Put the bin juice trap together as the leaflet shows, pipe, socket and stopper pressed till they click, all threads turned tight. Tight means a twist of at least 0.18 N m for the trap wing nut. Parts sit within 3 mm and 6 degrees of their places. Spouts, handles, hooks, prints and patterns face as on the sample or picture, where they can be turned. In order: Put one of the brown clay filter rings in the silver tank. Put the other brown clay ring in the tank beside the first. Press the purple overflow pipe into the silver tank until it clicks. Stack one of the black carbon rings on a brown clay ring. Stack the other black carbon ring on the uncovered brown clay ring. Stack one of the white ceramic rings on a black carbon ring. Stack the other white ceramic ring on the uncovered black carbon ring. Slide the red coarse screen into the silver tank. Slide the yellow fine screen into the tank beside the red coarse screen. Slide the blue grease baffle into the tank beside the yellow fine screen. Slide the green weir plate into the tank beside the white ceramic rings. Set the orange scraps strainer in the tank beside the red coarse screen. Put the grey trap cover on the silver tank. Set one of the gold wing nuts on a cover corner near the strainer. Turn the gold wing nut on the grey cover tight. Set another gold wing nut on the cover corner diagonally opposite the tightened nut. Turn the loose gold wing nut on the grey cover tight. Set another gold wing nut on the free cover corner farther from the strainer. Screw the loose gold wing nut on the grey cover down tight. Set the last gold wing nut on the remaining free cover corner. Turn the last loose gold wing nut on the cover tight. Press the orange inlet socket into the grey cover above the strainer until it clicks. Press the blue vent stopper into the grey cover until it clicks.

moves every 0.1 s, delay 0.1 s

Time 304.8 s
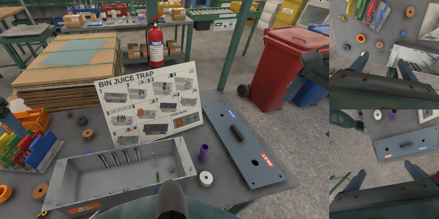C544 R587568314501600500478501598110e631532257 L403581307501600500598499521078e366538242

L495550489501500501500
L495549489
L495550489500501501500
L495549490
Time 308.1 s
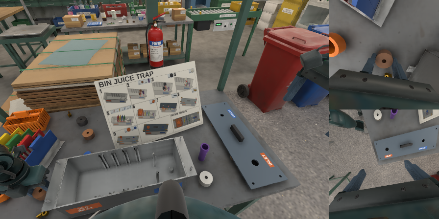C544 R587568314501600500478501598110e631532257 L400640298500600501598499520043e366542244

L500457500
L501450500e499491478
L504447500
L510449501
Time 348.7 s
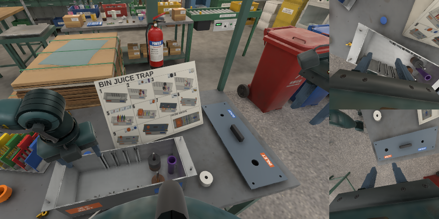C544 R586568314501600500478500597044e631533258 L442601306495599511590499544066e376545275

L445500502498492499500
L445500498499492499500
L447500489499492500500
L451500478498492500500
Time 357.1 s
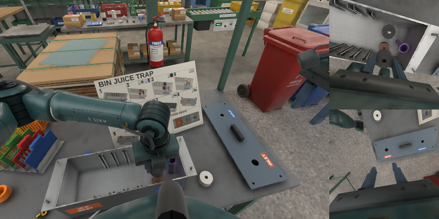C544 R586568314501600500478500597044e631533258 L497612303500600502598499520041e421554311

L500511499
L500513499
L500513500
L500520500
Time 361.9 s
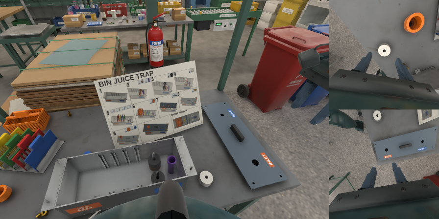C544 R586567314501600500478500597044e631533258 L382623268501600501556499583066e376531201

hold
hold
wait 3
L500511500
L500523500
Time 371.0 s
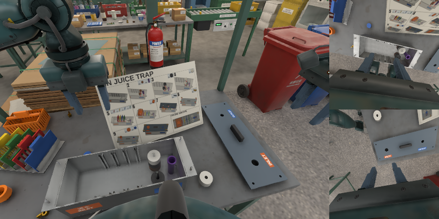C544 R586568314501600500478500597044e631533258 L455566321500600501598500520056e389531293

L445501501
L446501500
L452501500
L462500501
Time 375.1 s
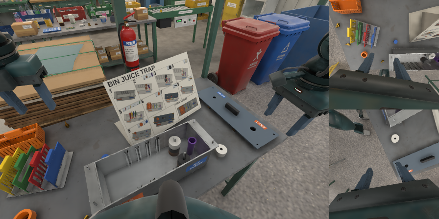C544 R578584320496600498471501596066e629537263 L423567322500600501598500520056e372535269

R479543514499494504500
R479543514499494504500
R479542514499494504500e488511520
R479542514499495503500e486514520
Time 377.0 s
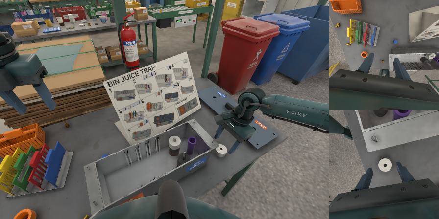C544 R558630333485598491453501588066e615555283 L423566322500600501598500520056e373535269

R500525500
R500516500
R500508500
hold
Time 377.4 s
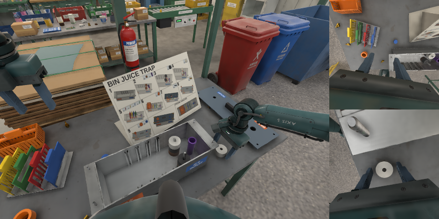C544 R558640333485598491453501588066e613559284 L423566322500600501598500520056e372535269

hold
R500499500500500500467
hold
hold
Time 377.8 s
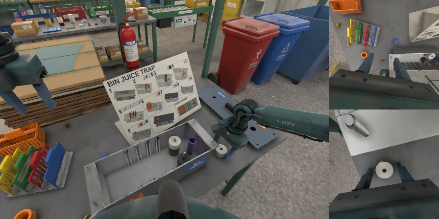C544 R558640333485598491453501588060e612560284 L423566322500600501598500520056e373535269

R500500500
hold
hold
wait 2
R500485500
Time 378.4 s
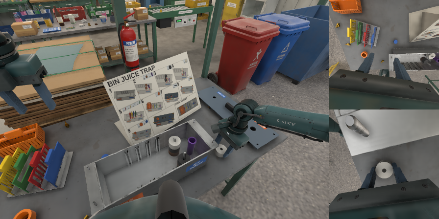C544 R558640333485598491453501588045e612560284 L423566322500600501598500520056e373535269

R500469500
R500456500
R500449500
R499446500500499500500
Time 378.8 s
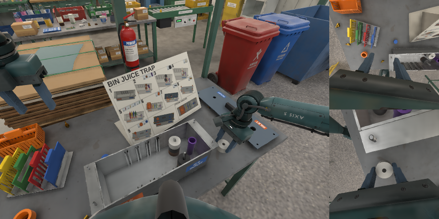C544 R558628333485599491453501588045e615555283 L423566322500600501598500520056e373535269

R498447499500496500500e504477500
R489452496500487500500e498478506
R480460492500478500500
R474474489499472500500
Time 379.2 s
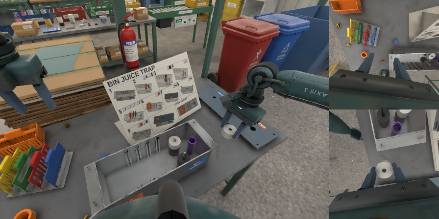C544 R556605332486599491445500584045e616545284 L423566322500600501598500520056e372535269

R472485489499468500500
R471495489500467500500
R471500489500467500500
R471504489500467500500
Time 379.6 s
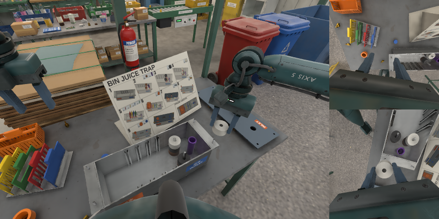C544 R544597327492599485413501550045e609542291 L423566322500600501598500520056e373535269

R471507489500467500500
R471511489500467500500
R472515490500468500500
R472521490500468500500
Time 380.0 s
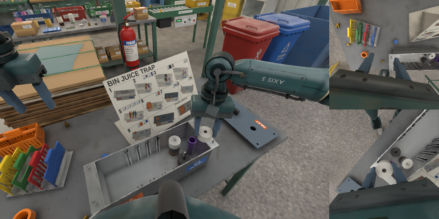C544 R533599323499598483400501508045e599544299 L423566322500600501598500520056e373535269

R473524491500470500500e474507512
R479521493500477501500
R486515495500484501500
R493509497500492500500
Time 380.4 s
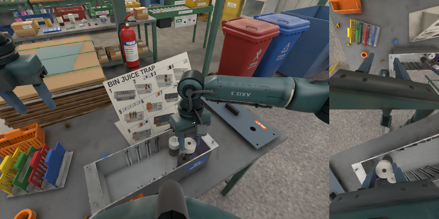C544 R521610319508598484409500459045e588548304 L423567322500600501598500520056e373535269

hold
hold
R501499500500500500500
hold
hold
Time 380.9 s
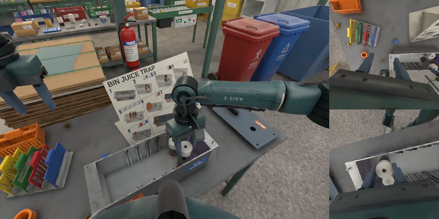C544 R519612318509598485412500453045e586549305 L423567322500600501598500520056e372535269

hold
R500506501
R501512500501499500500
R501514500
R501513500500500500500
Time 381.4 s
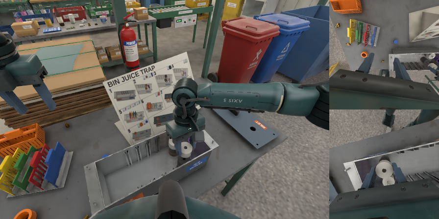C544 R519615318509598485412501452045e586551305 L423567322500600501598500520056e373535269

R500517500
R499520500
R499518500
R500514500
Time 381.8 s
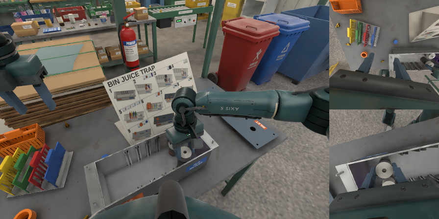C544 R519622318509598485412501452045e585554304 L423567322500600501598500520056e372535269

R500508500
hold
hold
hold
R500500500500500500511 L495507499500492500508
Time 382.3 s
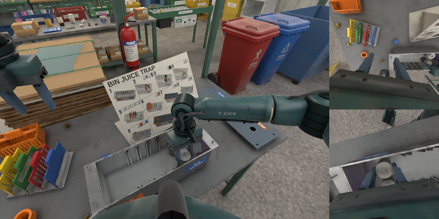C544 R519626318509598485412501452045e584556304 L423567322500600501598500520056e372535269

L489515497500482500500
L483522496500474500500
R500498500 L481525495500470500500
R500485500 L480528495500468501500
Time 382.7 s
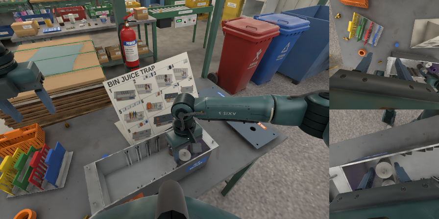C544 R519626318509598485412501452056e584556304 L419572321500600501590499543064e371537264

R501469500 L479528495500468501500
R505457499500502500500 L479527495500468500500
R511450499501504500500 L480527494501467500500
R516448499501506501500 L480527494501467501500
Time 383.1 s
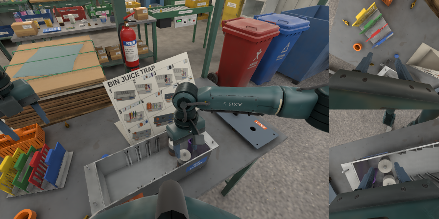C544 R519617318509599485412501452056e587550304 L411583319500600501565499576064e368539255

R519449499501507501500 L480527495500468501500
R521450499501507500500 L480527495500468500500
R521450499501507500500 L481526495500469500500
R521450499501508500500 L484521496500475500500
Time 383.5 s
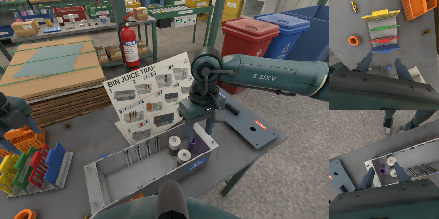C544 R528592318506599487408501462056e596539301 L401597317500600501514499599064e366540248

R524451499502508500500e520468484 L488515497500482500500
R531457498502510500500e526467477 L494508499500490501500
R538464497502512501500e530478472
R546478497503513501500
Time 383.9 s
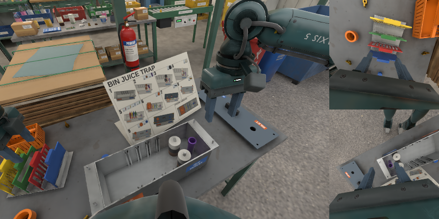C544 R539571317504599489403501475056e605527293 L396604316500600501485499599064e366540245

R551490498504514500500
R554498498503515500500
R555502497503515500500
R554506497503515499500 L500500500
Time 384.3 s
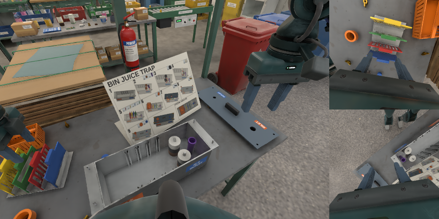C544 R560564316501600494400501496056e620527278 L396604316500600501485499599064e366540246

R552507497504514499500
R542506498503511499500
R530505498502508499500
R515503499501505499500
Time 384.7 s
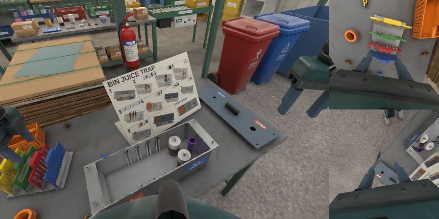C544 R582567314500600499401501516056e630532261 L396604316500600501485499599064e366540246

R504501500
R500500501500500500500
hold
R500500500
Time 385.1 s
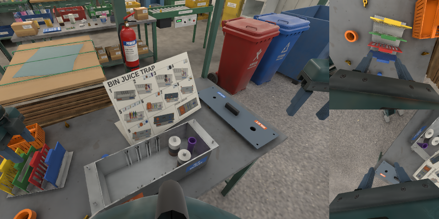C544 R586568314501600500402501520056e631533258 L396604316500600501485499599064e366540246

hold
hold
L498511501
L497522502501499499500
L497530502
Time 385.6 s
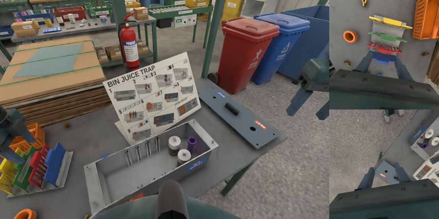C544 R586568314501600500402501520056e631533258 L395607316500600501485499599064e366540246

L497533501500499500500
L499527501
L500517500
L500507500
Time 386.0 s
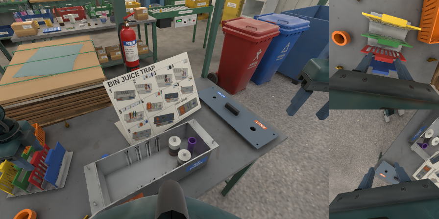C544 R586568314501600500402501520056e631533258 L395619317501600501484499599064e367542248

hold
hold
L500500500500500500475
hold
hold
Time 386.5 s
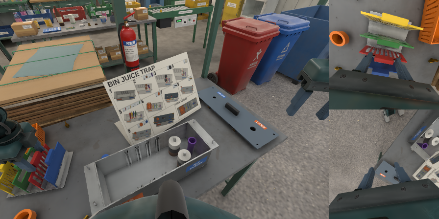C544 R586568314501600500402501520056e631533258 L395620317501600501484499599060e367542249

hold
hold
hold
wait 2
L500484500
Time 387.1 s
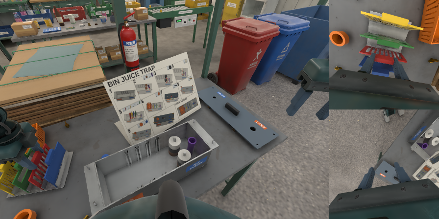C544 R586568314501600500402501520056e631533258 L395620317501600501484499599049e367542249

L500467500
L500455500
L500448500
L501445500
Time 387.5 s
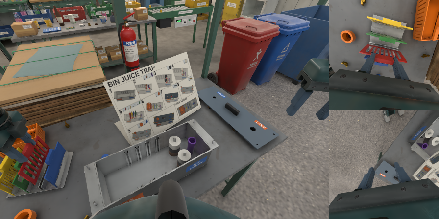C544 R586568314501600500402501520056e631533258 L394605317500600502484498599049e366541246

L504446500500499500500
L514451499500497500500
L528458497500495500500
L542473496500493500500
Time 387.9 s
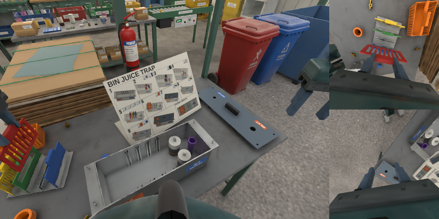C544 R586568314501600500402501520056e631533258 L399583316500600502481498598049e366539246

Re499500500 L550488495499491500500e504497526
L554496495499490500500e507497530
Re500497499 L555498495500490499500e510497533
L556500495500490499500e512498538
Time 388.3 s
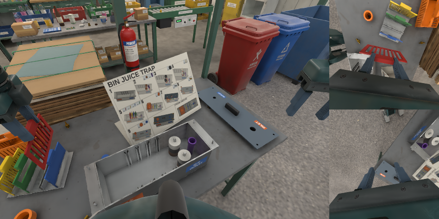C544 R586568314501600500402501520056e631533258 L420577313500600502468498595049e368538257

L556501495500490500500e515498542
L555504495500490500500e519497543
L555507495500490499500
L553511495500490499500
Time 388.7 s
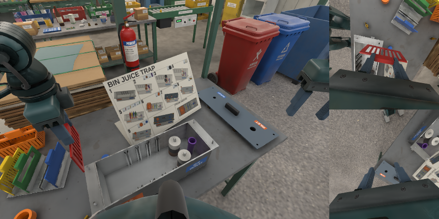C544 R586568314501600500402501520056e631532258 L445578310500600502454498589049e375537275

L552516494500490500500
L551521495500491500500
L547523496500492499500
L538520496500493499500
